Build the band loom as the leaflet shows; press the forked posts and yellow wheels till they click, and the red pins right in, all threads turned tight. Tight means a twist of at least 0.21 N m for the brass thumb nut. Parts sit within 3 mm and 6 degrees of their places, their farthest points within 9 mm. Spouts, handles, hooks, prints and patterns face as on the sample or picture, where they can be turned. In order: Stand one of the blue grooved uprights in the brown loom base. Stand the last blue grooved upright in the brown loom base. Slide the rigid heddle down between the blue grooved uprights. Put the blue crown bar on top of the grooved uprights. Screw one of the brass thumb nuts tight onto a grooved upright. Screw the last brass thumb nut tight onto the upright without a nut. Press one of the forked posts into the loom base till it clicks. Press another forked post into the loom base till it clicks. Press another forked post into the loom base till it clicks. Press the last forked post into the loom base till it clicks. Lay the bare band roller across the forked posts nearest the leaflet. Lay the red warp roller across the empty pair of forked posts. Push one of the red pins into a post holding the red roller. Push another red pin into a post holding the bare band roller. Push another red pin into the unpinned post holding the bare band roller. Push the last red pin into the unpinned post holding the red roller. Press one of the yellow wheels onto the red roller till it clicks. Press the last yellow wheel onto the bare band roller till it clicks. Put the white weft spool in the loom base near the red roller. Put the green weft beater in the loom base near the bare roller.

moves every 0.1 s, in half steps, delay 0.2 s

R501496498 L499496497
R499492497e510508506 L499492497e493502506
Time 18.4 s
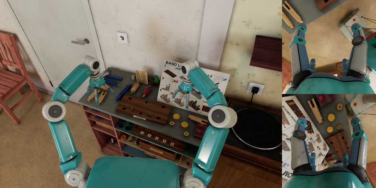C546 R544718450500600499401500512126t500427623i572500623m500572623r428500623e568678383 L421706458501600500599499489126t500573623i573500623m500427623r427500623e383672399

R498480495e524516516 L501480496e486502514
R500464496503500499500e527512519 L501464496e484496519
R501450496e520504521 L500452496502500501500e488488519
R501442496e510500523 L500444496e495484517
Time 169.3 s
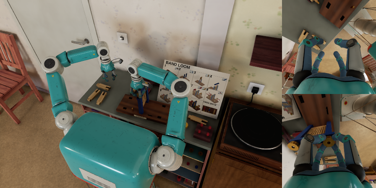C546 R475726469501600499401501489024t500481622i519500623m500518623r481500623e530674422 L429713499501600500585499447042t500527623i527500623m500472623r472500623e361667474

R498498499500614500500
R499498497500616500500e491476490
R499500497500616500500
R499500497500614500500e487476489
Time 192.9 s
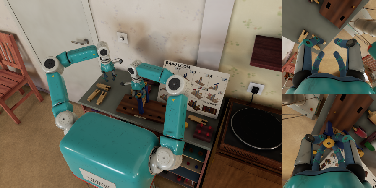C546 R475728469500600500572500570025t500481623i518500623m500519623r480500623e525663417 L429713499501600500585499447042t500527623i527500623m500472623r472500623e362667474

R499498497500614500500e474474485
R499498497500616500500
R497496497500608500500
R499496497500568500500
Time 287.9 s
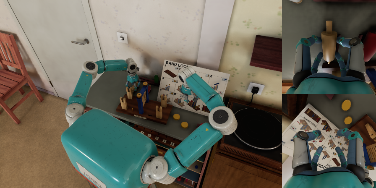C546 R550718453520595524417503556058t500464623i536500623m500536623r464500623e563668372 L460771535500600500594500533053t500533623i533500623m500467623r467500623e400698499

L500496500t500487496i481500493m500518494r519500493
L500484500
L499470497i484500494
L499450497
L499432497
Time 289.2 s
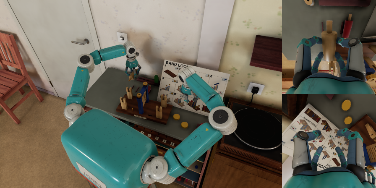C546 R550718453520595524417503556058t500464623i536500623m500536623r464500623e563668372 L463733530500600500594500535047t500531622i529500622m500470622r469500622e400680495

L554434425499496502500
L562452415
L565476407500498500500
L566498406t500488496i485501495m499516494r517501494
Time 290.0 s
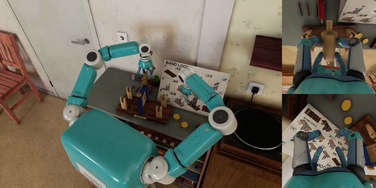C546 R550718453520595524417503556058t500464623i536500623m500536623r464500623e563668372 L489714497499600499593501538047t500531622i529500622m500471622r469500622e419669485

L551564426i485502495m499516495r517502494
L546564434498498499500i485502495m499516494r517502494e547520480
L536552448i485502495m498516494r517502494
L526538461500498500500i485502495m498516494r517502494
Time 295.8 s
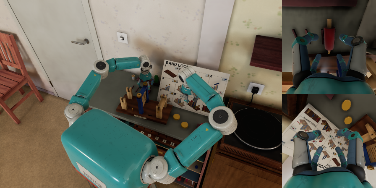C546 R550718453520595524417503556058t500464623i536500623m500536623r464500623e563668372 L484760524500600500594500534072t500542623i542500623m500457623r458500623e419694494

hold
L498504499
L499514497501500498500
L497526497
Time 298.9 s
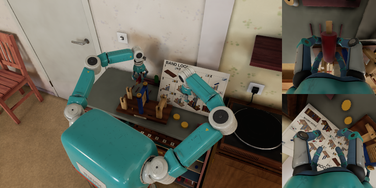C546 R550718453520595524417503556058t500464623i536500623m500536623r464500623e563668372 L473739526500600500593500536048t500531623i531500622m500469623r469500623e408683495

L429484414499496502500
L442510403497496501500
L457526403
L471530417499498502500
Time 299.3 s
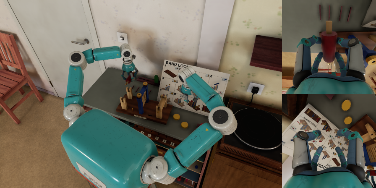C546 R550718453520595524417503556058t500464623i536500623m500536623r464500623e563668372 L457730513500600500592500538048t500531623i531500622m500469623r469500623e388674493

L482524437499498502500
L492514467
L498504488
L499498497
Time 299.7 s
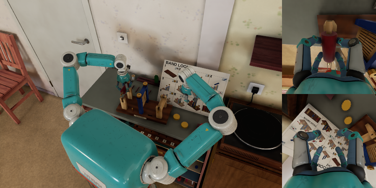C546 R550718453520595524417503556058t500464623i536500623m500536623r464500623e563668372 L451735496500600500592500540048t500531623i531500622m500469623r469500623e379674492

Li482501494r519501494
Li482501494r519501494
L500500500i482501493r519501493
L501506498i482501494r519501493
L501510498i482501494r519501493
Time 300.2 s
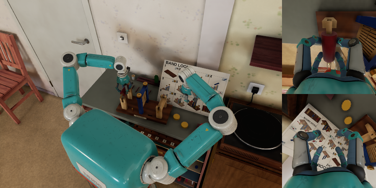C546 R550718453520595524417503556058t500464623i536500623m500536623r464500623e563668372 L450737494500600500592501540048t500531623i531500622m500469623r470500623e379674492

L501512498i482501494r519501493
L501514498i482501494r519501493
L499514497i482501494r519501493
L498512499i482501494r519501493
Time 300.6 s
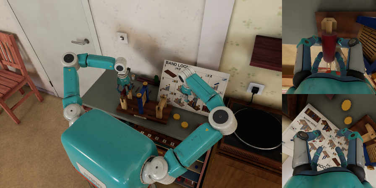C546 R550718453520595524417503556058t500464623i536500623m500536623r464500623e563668372 L451739494500600500592501540048t500531623i531500622m500469623r470500623e380675493

L498512499i482502494r519502493
L499516497i482502494r519502493
L499520497i482502494r519502493
L501524498i482502494m499519493r519502493
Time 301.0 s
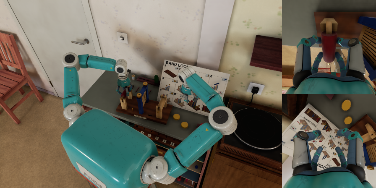C546 R550718453520595524417503556058t500464623i536500623m500536623r464500623e563668372 L451743494500600500592501540048t500531623i531500622m500469623r470500623e380677493

L500526500i482502494m499519493r519502493
L498522499i482502494m499519493r519502493e504502501
L499516497i482502494m499519493r519502493
L499506497501500498500i482502494m499519493r519502493
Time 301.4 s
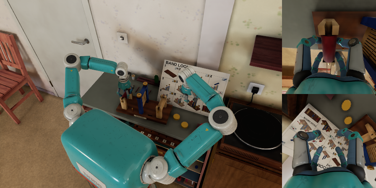C546 R550718453520595524417503556058t500464623i536500623m500536623r464500623e563668372 L451748494499600500592501540048t500530623i531500622m500469623r470500623e381679494

Li482502494m499519493r519502493
Li482502494m499519493r519502493
Li482502494m499519493r519502493
Lt500490497i486502496m499514495r514502495
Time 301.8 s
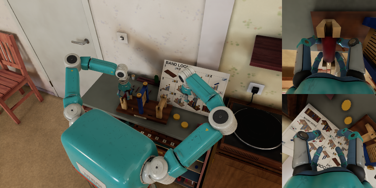C546 R550718453520595524417503556058t500464623i536500623m500536623r464500623e563668372 L451751494500600500592500540048t500531623i531500623m500469623r469500623e381679494

Lt500497499i495501499m500505499r505501499
L500496500t500501500i501500500m500499500r499500500
Lt500502500i502500500m500498500r498500500
Lt500503500i503500500m500497500r497500500
Lt500504500i504500500m500496500r496500500
Lt500510500i510500500m500490500r490500500
hold
Lt500506500i506500500m500494500
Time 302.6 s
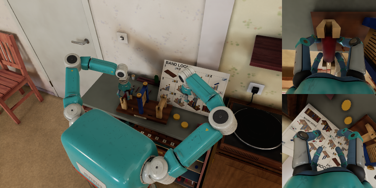C546 R550718453520595524417503556058t500464623i536500623m500536623r464500623e563668372 L451751494500600500592500540056t500534623i535500623m500465623r466500623e381679494

L499496497r497500500
L499486497r499500500
L498474499
L498458499
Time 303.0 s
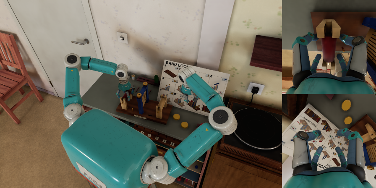C546 R550718453520595524417503556058t500464623i536500623m500536623r464500623e563668372 L451751494500600500592500540071t500543623i542500623m500458623r458500623e381679494

L499444497
L499428497
L498414499
L500402500
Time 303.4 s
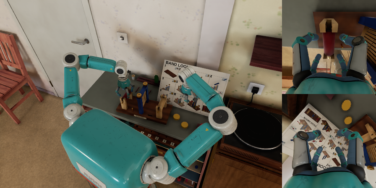C546 R550718453520595524417503556058t500464623i536500623m500536623r464500623e563668372 L451743494500600500591500540072t500543623i542500623m500458623r457500623e380676493

L501394498
L499396497e504462480
L499404497502500501500
L499418497
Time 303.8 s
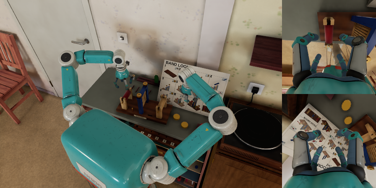C546 R550718453520595524417503556058t500464623i536500623m500536623r464500623e563668372 L451722494500600500592500540072t500543623i542500623m500458623r457500623e379670490

L501436498
L500462500
hold
L498496499
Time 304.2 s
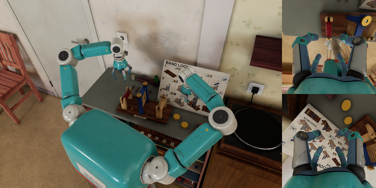C546 R550718453520595524417503556058t500464623i536500623m500536623r464500623e563668372 L451705494500600500592500540072t500543623i542500623m500458623r457500623e380664487

hold
hold
L499498497 B499500496
B498500486
B497500473
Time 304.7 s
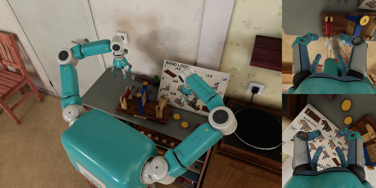C546 R550718453520595524417503556058t500464623i536500623m500536623r464500623e563668372 L451703494500600500592500540072t500543623i542500623m500458623r457500623e380663486

R500496496 B496499461
L501498498 B494498451
R501498498 B493497442
R501498498 L503498499 B492495434
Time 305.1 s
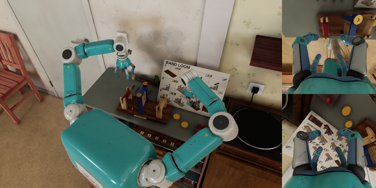C546 R554718445522595523421503561058t500464623i536500623m500536623r464500623e562668363 L457703492500600500594500534072t500543623i542500623m500458623r457500623e387663490

R501498498 B491493426
R501498498 B491491419
B491489413
B491487410
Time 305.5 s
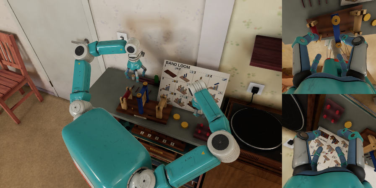C546 R561718423525595519433503574058t500464623i536500623m500536623r464500623e555669341 L474703486500600500598500518072t500543623i542500623m500458623r457500623e404663495

R498498499 L500498500 B492485408
B494482410
B495480417
B495478428
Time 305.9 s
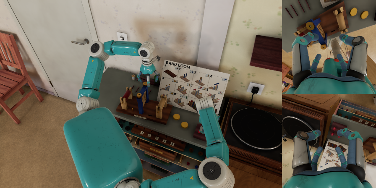C546 R565718394529595513450503586058t500464623i536500623m500536623r464500623e542669315 L494703474500600500600500496072t500543623i542500623m500458623r457500623e428663498

B495475440
B496473449
R502498501 B498471460
L500498500 B499470475
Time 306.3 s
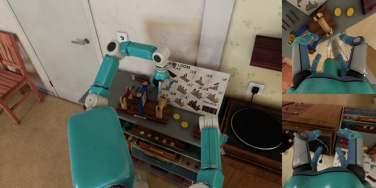C546 R566718371531595508465503594058t500464623i536500623m500536623r464500623e527669296 L509703462500600500598500479072t500543623i542500623m500458623r457500623e450663497

hold
R496496505 L494496504
hold
hold
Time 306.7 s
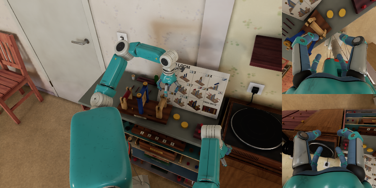C546 R566718359531595505475503597058t500464623i536500623m500536623r464500623e521669289 L518704455500600500595500470072t500543623i542500623m500458623r457500623e460663496

hold
hold
hold
hold
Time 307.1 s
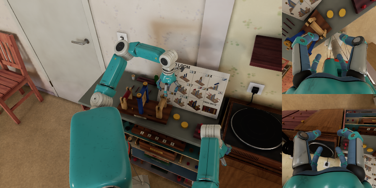C546 R566718359531595505475503597058t500464623i536500623m500536623r464500623e521669289 L518703455500600500595500470072t500543623i542500623m500458623r457500623e460663496

hold
L498498499
L503502497500502500500t500494500i494500500m500506500r506500500 B500500500
L515518489500510500500t500488500i488500500m500512500r512500500
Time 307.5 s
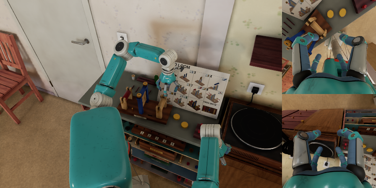C546 R565718360531595505474503597058t500464623i536500623m500536623r464500623e521669289 L517703455500600500595500470072t500543623i542500623m500458623r457500623e459663496

L530536478500520500500t500488500i488500500m500512500r512500500
R496498499 L546552467500530500500t500488500i488500500m500512500r512500500
R497496497 L558566458500536500500t500492500i491500500m500509500r509500500
L565576455500540500500t500496499i494500498m500507498r507500498
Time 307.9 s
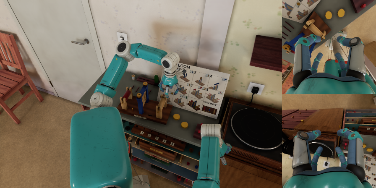C546 R566718360531595505474503597058t500464623i536500623m500536623r464500623e522669290 L521708453500600500593500463054t500533623i534500623m500466623r466500623e463665495

L566578453500542500500t500497500i497500500m500504500r504500500
L566578453498542499500t500497499i496500499m500504499r504500499
L566580453499542497500t500501501i502500501m500499501r499500501e563544450
R499498502 L566580453501542498500t500499500i499500500m500502500r502500500
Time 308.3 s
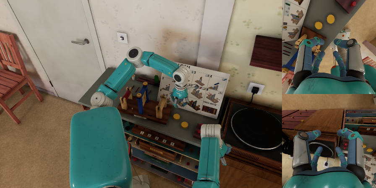C546 R566718360531595505474503597058t500464623i536500623m500536623r464500623e521669289 L533722445499600500581501441038t500526623i525500622m500475622r474500622e478672487

L566578453501540498500t500494498i491500497m500509497r509500497
R499498502 L562574458498538499500t500498500i498500500m500501500r502500500
L555566464498536499500t500496499i495500499m500506498r506500498
L545552468501528498500t500503502i504500502m500497502r497500502
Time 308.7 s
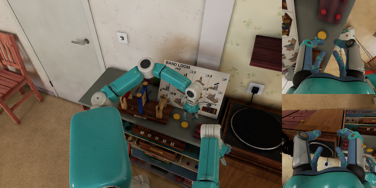C546 R565718359531595505475503597058t500464623i536500623m500536623r464500623e521669289 L550742434500600500555500416032t500523622i523500622m500478622r478500622e492683475

L531536476501520498500t500501501i502500501
L513516488
hold
Lm500499500
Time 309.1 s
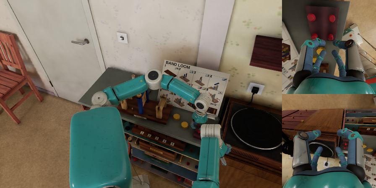C546 R566718360531595505475503597058t500464623i536500623m500536623r464500623e521669289 L560755427499600500535500406030t500522623i522500622m500479623r479500623e499693464

hold
L500498500500502500500
L501502496
L503508493
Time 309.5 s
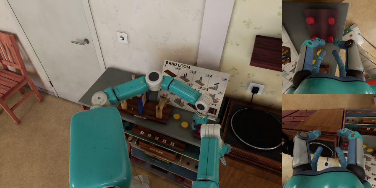C546 R565718360531595505475503597058t500464623i536500623m500536623r464500623e521669289 L561755427500600500535500406031t500523623i522500623m500478623r478500623e499694463

L505516493
L504522495
L501522498
L499518497
